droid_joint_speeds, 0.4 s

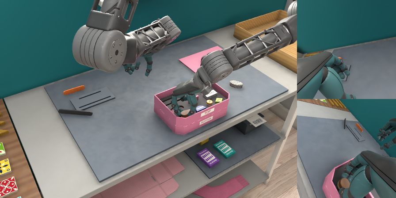R joints -40 1 -76 85 -66 -60 63, -76 166 841, -11 -6 -99, 86 50 -13, 21, tips 15 28 124, 24 64 125, 6 64 125, -10 42 56. L joints -35 43 -48 131 -39 -87 107, 160 212 887, 0 0 -100, -76 -65 0, 47, tips 15 -15 124, 24 -78 125, 6 -78 125, -10 -40 66. Torso joints 533. Base. Camera -688 683 1560, 66 -40 -64, -52 -86 0

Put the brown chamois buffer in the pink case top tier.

[0.01, -0.01, 0.00, -0.05, -0.03, 0.02, 0.05, 0.94, 0.000, 0.000, 0.000, 0.000, 0.000, 0.000, 0.000, 0.000, 0.000, 0.000, 0.000, 0.000, 0.00, 0.00, 0.00, 0.00, 0.00, 0.00, 0.00, 0.51, 0.000, 0.000, 0.000, 0.000, 0.000, 0.000, 0.000, 0.000, 0.000, 0.000, 0.000, 0.000, 0.000, 0.000, 0.000, 0.000]
